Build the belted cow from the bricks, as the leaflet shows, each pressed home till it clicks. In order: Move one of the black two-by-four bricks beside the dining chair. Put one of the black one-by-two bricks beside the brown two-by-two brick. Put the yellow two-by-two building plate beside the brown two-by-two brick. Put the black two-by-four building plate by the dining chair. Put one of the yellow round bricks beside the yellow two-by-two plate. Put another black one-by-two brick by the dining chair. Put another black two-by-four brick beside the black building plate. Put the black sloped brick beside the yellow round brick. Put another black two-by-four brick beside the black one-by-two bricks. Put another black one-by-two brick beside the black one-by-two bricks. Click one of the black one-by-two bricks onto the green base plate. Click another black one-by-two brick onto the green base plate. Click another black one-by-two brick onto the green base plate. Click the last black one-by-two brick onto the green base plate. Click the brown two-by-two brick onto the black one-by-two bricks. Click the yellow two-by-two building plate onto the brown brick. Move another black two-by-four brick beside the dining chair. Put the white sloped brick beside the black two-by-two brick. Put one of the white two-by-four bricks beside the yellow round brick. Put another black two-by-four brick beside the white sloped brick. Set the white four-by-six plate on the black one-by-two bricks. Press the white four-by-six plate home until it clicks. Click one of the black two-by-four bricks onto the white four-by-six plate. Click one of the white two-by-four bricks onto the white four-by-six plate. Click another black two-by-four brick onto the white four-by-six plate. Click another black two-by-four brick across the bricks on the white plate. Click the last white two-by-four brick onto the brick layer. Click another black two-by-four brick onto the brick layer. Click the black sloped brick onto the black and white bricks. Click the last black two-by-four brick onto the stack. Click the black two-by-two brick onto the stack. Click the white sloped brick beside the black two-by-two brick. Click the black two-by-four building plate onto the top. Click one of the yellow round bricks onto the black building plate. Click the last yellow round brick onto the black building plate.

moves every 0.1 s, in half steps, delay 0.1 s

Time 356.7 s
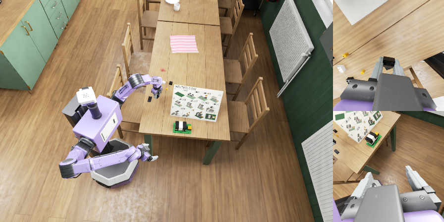C557 R488839383551576540562500422094e380793336 L492899536500600501432500426030e456787484

L565480362497460500500e478518397
L575484367499460498500e483522410
L581488370497460500500e484516442
L589490374497460500500e491506474
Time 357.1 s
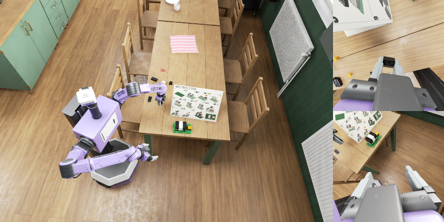C557 R488839383551576540562500422094e380793336 L500896518500600501447501415030e453790472

L593490376497460500500e502504496
L599492382499460498500e512506503
L603494384499460498500e525514504
L606494384499462498500e535522504
